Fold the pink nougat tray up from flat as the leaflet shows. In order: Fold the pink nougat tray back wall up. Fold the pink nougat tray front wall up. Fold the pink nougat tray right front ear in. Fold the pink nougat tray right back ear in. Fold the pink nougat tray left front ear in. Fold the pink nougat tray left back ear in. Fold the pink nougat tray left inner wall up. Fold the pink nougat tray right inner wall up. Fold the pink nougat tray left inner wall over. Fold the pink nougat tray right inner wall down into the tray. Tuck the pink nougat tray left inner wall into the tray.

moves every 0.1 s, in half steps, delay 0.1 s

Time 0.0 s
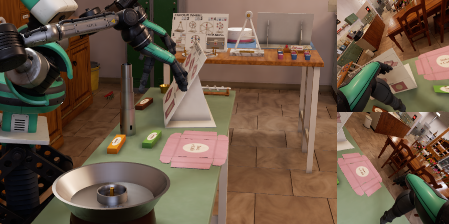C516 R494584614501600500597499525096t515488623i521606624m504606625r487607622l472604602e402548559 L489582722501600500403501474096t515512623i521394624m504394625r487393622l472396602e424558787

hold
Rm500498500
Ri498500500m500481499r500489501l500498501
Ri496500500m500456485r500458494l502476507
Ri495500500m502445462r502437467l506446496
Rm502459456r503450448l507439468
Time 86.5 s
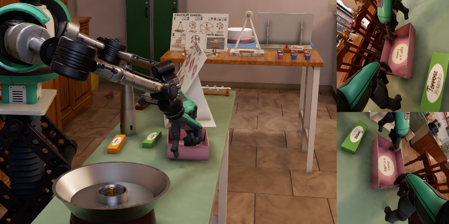C516 R512640630505598479563513577044t515508617i517592618m506543574r490540566l478539560e442556565 L511641688504598521434487574044t516492618i517408619m506457574r490460566l478461560e444585764

Ri498480498 Li498519497
Ri498480498 Li497520497m500499501
Ri498480497 Li497519497
Ri498479497 Li497520498
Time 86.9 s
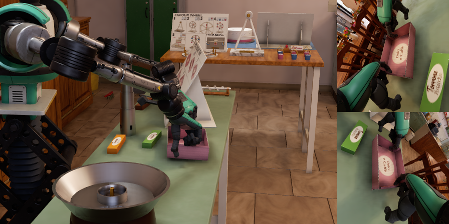C516 R512640630505598479563513577043t515508617i516589618m506543574r490540566l478539560e442556565 L511641688504598521434487574043t516492617i517410618m506457574r490460566l478461560e444585764

Li497521497
Ri498479497m500501501 Lm500499502
Ri499479496 Li498522497
Ri499479496 L502504514i498523497m499499502
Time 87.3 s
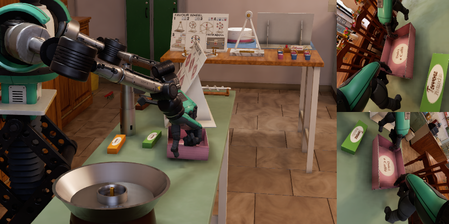C516 R512640631505598479563513577042t515508617i515588618m506543574r490540566l478539560e442556565 L511641687504598520435487575043t516492617i516411618m507457574r490460566l478461560e444585764

R503504489497504500500 L502508514i498524497
R503510489496504501500i499478496 L502514514506496503500
R502516490493506504500 L503518511508494503500i498525496
R503520492491506505500i500477496 L503520509510494504500i498526496m499498502
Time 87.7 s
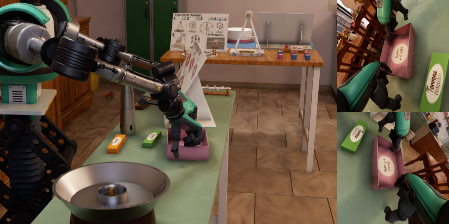C516 R512641631504597478563515576041t515508617i514587618m506542573r490540566l478539560e443556566 L511642687504598521435486574043t516492617i515410618m506458573r490460566l478461560e444585763

R502520493490506507500m499502503 L504522507513494507500i499527496
R502524496487506510500i501478495m499502503 L504526504514494512500i499527495
R502526496487506512500 L504528504514494512500i500527495m499497503
Rm499504505 Li500527495
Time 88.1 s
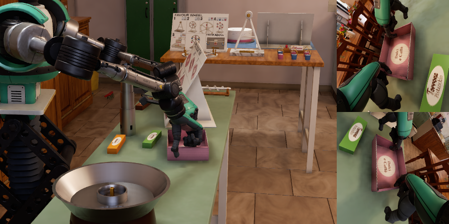C516 R512642632501596473564520574040t515508617i514585618m507541571r490540566l478539560e446556569 L511642686500597525434482573040t516492617i515413618m507460571r490460566l478461560e446585759

R500524492m499505506 L500528508
Rm499506507 Lm499495506
Ri502480496 Li500526494m499494506
Rm499506508 Lm498493507
Rm499506508
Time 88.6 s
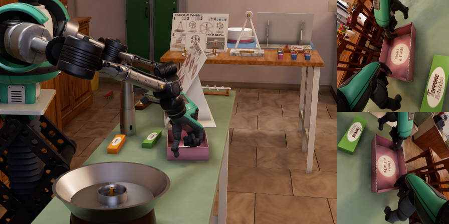C516 R512642632501596473564520574039t515509617i514585618m507541571r490540566l478539560e446556569 L511643686501597525433482572040t516492617i514414618m507460570r490460566l478461560e446585759

Ri502480497m499507509 Li501527494m498493508
R499524490493502507500
R499524487m499503505 Lm498492509
Ri501486498m500503504
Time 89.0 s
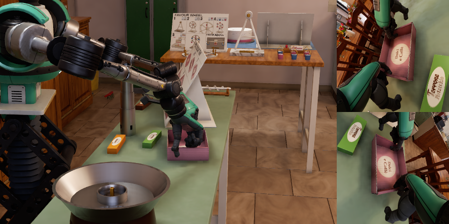C516 R512642633501596472564520574039t515509617i515580617m506546575r490540566l478539560e446556570 L511642686501597525433482572040t516492617i515413618m506459570r490460566l478461560e446585759

Ri501487498m500502504 Lm499491510
Ri501488498 Li500528493
R496518482498502504500i501489499 Lm499490510
R492506474507500499500i501490499 Lm499490510
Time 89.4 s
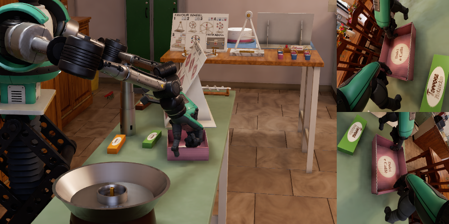C516 R512642632501596473564520574040t515508617i515581618m506546577r490540566l478539560e446556569 L511642686501597524433482572041t516492617i515413619m507459571r490460566l478461560e446585760

R491500470510498496500i501490499m500499502 Li501529493
R495496472507500496500i501490499m500498500 Lm499489511
R502498479m500498498 Li501531493
R506504486497502503500i499487498m500498496 Lm498489511
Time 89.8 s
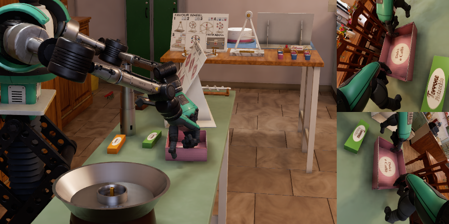C516 R510641629505598479563513576042t515508617i517586619m506546578r490540566l478539560e441557565 L511642685501597524434483573043t516492617i515411618m507457573r490460566l478461560e446585759

R507512490491504505500
R507516493488506508500e524492519 Lm498491509
R506520494486506511500i498487498e529492525
R506524497483506514500e530500529
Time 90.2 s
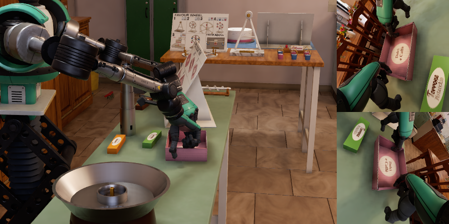C516 R511641630501596473563520575040t515508617i516583618m506543574r490540566l478539560e445555568 L511642686501597524434483573045t516492617i516410619m506455575r490460566l478461560e446586760

R504526496484506512500
R503526492490506510500i499491499 Lm499492508
Ri500494500 Lm499493508
Ri500495500m500501503 Lm500494507
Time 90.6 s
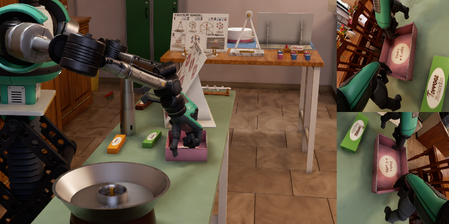C516 R511642631497595468564526573038t515508617i514580617m506543572r490540566l478539560e448555571 L511642685501597524434483573045t516492617i514412619m505452578r490460566l478461560e447586759

Ri500496500 Lm500497505
Ri500497501m500501504 Lm500497505
Ri500498501 Lm500498504
Ri500499501m500502504 Lm500499504
Ri499500500m500502504 Lm500499503
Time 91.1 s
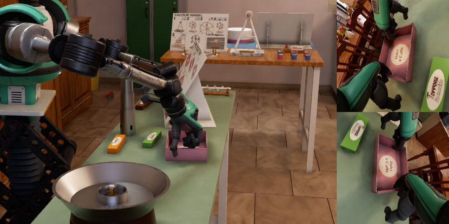C516 R511642631498595468564526573038t515508617i515580618m506542572r490540566l478539560e448555571 L511642685501597525434482573044t516492617i513414618m505452578r490460566l478461560e447585759

R500520489501502501500i500501500m500502505 L498524516506494506500m500500503
R497510494513498493500m500502505 L492512500499496499500i503528493
R496502504517498489500i500501500 L489504486496498496500m500500502e493502507
R497496517511500495500i500501500 L494496476496498496500i501517495m500500502e502498493
